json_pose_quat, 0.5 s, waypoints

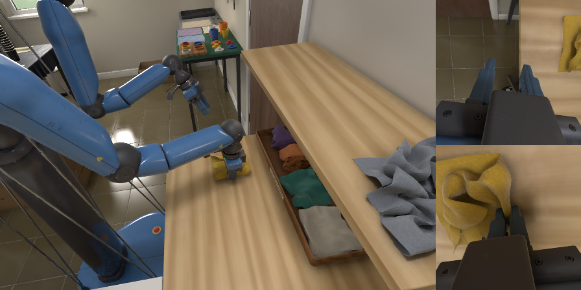R 498 -5 14, -1 14 -99, 8 -99 -14, 10. L 443 271 140, 47 -9 -88, -18 -98 0, 38. Base. Camera 417 -598 668, 5 76 -65, 99 -13 -8
{"right": {"position": [0.498, -0.005, 0.014], "rotation": [0.068, -0.997, -0.039, 0.003], "gripper": 0.010}, "left": {"position": [0.443, 0.271, 0.140], "rotation": [0.023, 0.966, -0.085, 0.243], "gripper": 0.038}, "base": [0.000, 0.000, 0.000]}

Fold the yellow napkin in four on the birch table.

{"right": {"position": [0.498, -0.003, 0.013], "rotation": [0.071, -0.997, -0.040, 0.004], "gripper": 0.006}, "left": {"position": [0.444, 0.271, 0.140], "rotation": [0.023, 0.966, -0.085, 0.242]}}
